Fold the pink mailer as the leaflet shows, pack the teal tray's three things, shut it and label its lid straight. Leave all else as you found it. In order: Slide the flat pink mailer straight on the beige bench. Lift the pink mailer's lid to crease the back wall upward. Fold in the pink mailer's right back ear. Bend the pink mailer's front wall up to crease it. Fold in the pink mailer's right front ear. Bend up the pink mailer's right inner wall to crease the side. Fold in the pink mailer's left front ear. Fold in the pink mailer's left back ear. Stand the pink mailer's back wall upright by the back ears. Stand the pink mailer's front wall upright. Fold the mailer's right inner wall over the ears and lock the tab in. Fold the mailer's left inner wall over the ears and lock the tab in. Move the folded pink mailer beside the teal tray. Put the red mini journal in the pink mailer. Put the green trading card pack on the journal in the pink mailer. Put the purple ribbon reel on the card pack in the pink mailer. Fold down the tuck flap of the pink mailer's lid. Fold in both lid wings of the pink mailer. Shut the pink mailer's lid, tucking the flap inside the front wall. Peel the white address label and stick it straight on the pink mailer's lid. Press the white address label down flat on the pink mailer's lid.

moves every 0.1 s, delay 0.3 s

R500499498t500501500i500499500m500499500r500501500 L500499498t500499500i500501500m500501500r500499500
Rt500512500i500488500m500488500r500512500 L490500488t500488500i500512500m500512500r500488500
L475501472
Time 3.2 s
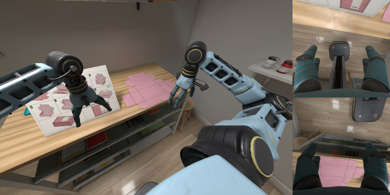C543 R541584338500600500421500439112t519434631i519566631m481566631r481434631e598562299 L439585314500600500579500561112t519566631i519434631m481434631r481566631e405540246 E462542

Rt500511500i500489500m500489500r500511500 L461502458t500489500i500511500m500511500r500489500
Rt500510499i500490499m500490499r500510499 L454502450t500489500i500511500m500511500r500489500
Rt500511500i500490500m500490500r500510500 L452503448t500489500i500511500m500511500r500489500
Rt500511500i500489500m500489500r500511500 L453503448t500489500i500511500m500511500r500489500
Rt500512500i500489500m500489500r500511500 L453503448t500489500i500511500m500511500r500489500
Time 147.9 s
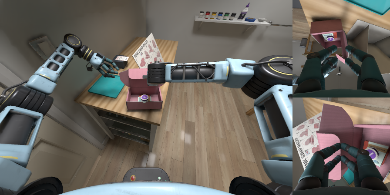C551 R506591359499568573501573432000t519494631i519505631m481505631r481493632e578540295 L451585367571570502499498600019t518517631i519483631m481482631r481517631e404560291 E500550

Rt500502499i500496498m500495497r500506497
R501501500i500496498m500495497
Rt500502499i500496498r500506497
R501499492
R501495480499500500500m500495498
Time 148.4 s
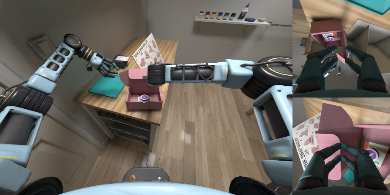C550 R506591359499568573501573432000t519493631i519506631m481505631r481493632e578540295 L451585368571570502499498600019t518517631i519483631m481482631r481517631e404560291 E500550

R508494467496498503500t500501499i500498498m500497498r500504498
R521496459491493508500t500495500i500504499m500504499r500497499
R539498464484489514500t500490500i500510500m500511500r500490500
R553497478478486519500t500489500i500512500m500513500r500488500
R562495491474484523500i500509501
R565493499473484525500m500505500r500495500
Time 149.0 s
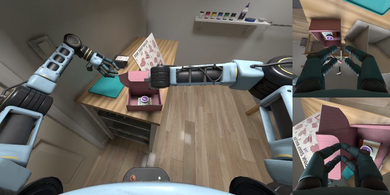C551 R509590348492572569500569428000t519491631i519508630m481507631r481492631e590540289 L451585367571570502499498600019t518517631i519483631m481482631r481517631e405560291 E500550

R556490515473486526500t500499500
R539489538472490527500
R522489553473493525500r500501500e471511532
R510491554476495522500t500501500e455509545
R506492549479496519500i500499500m500499500e445507545
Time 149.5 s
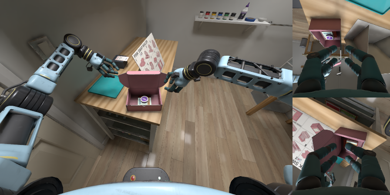C550 R532589347456583533500537407020t519482631i519518631m481518631r481481631e608546274 L451585368571571502499498600019t518517631i519483631m481482631r481517631e404560291 E500550

R504494539483497515500
R502495523489499510500
hold
R500499501
hold
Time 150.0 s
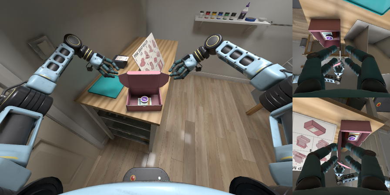C551 R537585366431572502501504400019t519482631i519517631m481518631r481482631e588549290 L451585367571571502499498600019t518517631i519483631m481482631r481517631e404560290 E500550

hold
R490510498 L510509498
R481518497 L518518498
R477523497 L522523498
R479520498t500504500i500495500m500496500r500505500 L521520498t500494500i500506500m500506500r500494500
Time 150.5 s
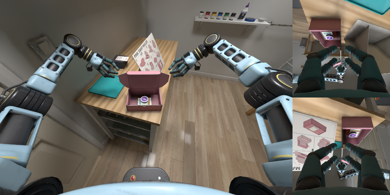C551 R537585368429571500501501400018t519482631i519517631m481517631r481482631e587549292 L451585367571570502499498600019t518517631i519483631m481482631r481517631e404560291 E500550

R485515498 L515514498
R491508498i500495500m500496500r500505500 L510508498t500497500i500503500m500503500r500497500
Rt500500501i500498499m500499499r500501499 L505504498t500493497i500510496m500510496r500490496
R498501498t500506498i500490496m500490496r500510496 Lt500499500i500501500m500501500r500499500
R499500498t500502500i500499500m500498500r500501500
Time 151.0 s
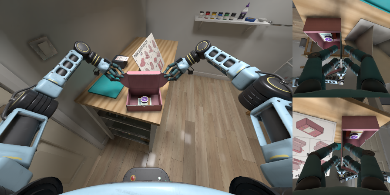C551 R529593368429571500501501400011t519486631i519513631m481514631r481486631e585553292 L459593367571571502499499600010t518513631i519487631m481487631r481513631e406565291 E500550

Rt500506498i500491497m500491498r500509497 Lt500497501i500502501m500502501
Rt500512494i500480490m500482491r500519490 Li500504500
Rt500522487i500467477m500468478r500533477 Lt500495500i500505500m500505500
Rt500524484i500464471m500465472r500537471 Lt500499500i500500501m500505500
Rt500523485m500466473 Lt500494497i500509496m500508496r500491496
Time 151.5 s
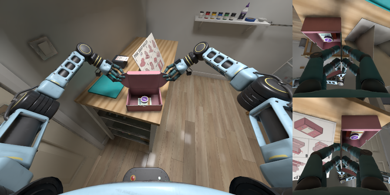C551 R528594368429571500501501400003t519489630i519509630m481509629r481491630e585554293 L459594367571570502499498600005t518510631i519490631m481489631r481511631e406565291 E500550

Lt500482490i500525484m500524485r500474486
Rt500522486r500535472 Lt500473481i500538470m500536471r500463472
Lt500472480i500539467m500538468r500463470
R500499498501501500500 L499499498500498500500r500464471
R500499495501507500500 L500499496500492500500t500473482
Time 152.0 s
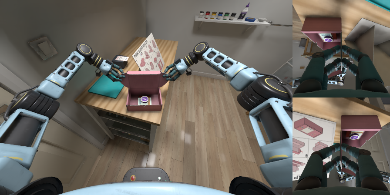C551 R528594368429571500501501400000t519493628i519505629m481506628r481494629e585554293 L459594367571570502499498600000t518507631i519493631m481494631r481508630e406565291 E500550

R500499492500515500500 L500499493500484500500
R500499489500521500500e533495482 L501499490500479500500
R499499488500523500500 L502499488500477500500
R498499488500524501500 L502499488500476500500e473503478
R498499489500524501500 L503499489500476499500e476500479
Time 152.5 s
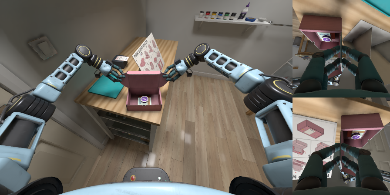C551 R527594367430571510487502401000t519493628i519505629m481506628r481494629e592553288 L460594366570571512485498599000t518506630i519494630m481494630r481507629e400568286 E500550

R497499489500524501500 L503500490500476499500
R496499489501524501500 L505500490500477499500
R495500489501524501500 L505500490500477499500
R495500490501523501500 L506499490501476499500
R494499490500523501500 L506500490501476499500
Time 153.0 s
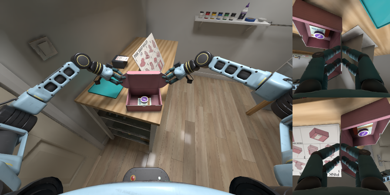C551 R527594363438570534454502411000t519492628i519505629m481506628r481494629e603549280 L461594363562570535452498588000t518506630i519494630m481494630r481507629e389569277 E500550

R494500490500524501500e500483498 L506500491501476499500
R493500491500524501500e497484501 L507500492500476499500
R492500492500524501500e493488505 L508500493500476499500
R492500493500524501500e492493507 L508499493500476499500
R491500494500524501500 L509500494501476498500
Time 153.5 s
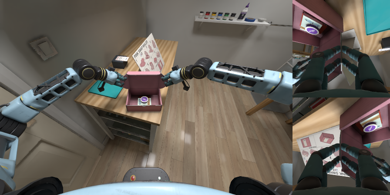C550 R525595361451570552429502429000t519492628i519505629m481506628r481494629e605544278 L462594360548570553428498569000t518506630i519494630m481494630r481507629e386568274 E500550

R491499495501524501500 L509500495501476498500
R491500495501525501500 L509500495501476498500
R491500496502524502500 L509500495501476499500
R490500496502524502500 L509500496501476499500
R491500496502524502500 L510500496502477499500
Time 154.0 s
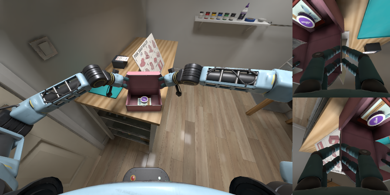C550 R522595358473569567408502461000t519492628i519505629m481506628r481494629e601541282 L466595358526568568407499537000t518506630i519494630m481494630r481507629e390571277 E500550

R491500497502524501500 L510500496502477498500
R491500497502523501500e469499519 L510500496502477498500
R491501495503522501500 L509501495503478499500t500474482m500537468r500465473e528505517
R493504490509517502500 L507504491509483499500
R496508485516511502500 L505508486516490499500
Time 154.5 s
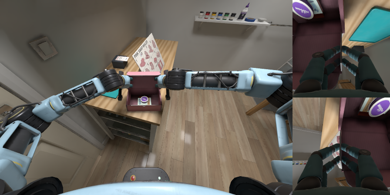C550 R518595357495567574400500494000t519492628i519504628m481506628r481494629e591542289 L469595357503567575400500504000t518506630i519494630m481494630r481507629e400575284 E500550

R499511481521504501500 L502511482521496500500
R500513480523500500500t500522487i500466472r500535471 L500513480523500500500
R501515482524498500500 L500515481524502501500
R501517483524498500500 L500517483524503501500
R501518484524498500500 L500518484524503502500
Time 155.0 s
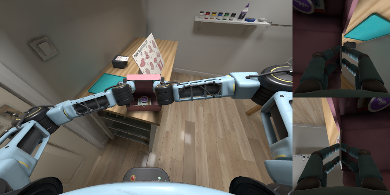C550 R517598352506549587400498508000t519492628i519504628m481506628r481494629e585546293 L470598352492549587401502489000t518506630i519494630m481494630r481507629e402579283 E500550

R501519485524498499500 L499519485524503502500
R501520487524498499500 L500520486524502502500e500515489
R501520488523499500500t500517491i500473481m500473481r500529480e486536501 L500520488522501501500
R500514491517500500500t500506498i500490495m500490495r500511495e490531499 L501514491516501501500
R500508495509500500500t500499500i500501500m500501500r500499500e495518499 L501508495
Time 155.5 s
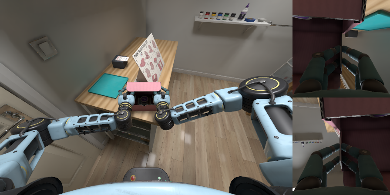C550 R517605346503516599400497504000t518492628i519504628m481506628r481494629e581556294 L470604346495516599400503494000t518506630i519494630m481494630r481507629e399586276 E500550

Rt500497500i500503500m500503500r500497500 L501503498503500500500
hold
hold
Ri500501500m500501500
hold
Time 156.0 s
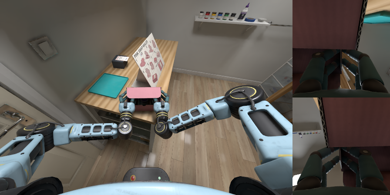C550 R517608344502502600400497503002t518489629i519507629m481509629r481490629e579564294 L470607344495502600400504495000t518506630i519494630m481495630r481507629e400589275 E500550

R501499497t500501499
R500499488e504507497
R500499477r500501499e507516493
R500499465e510522490
R499499457t500497500i500507501m500505501r500496500e511528487
R498498452497498498500t500494501i500509501m500508501r500493500e513528484
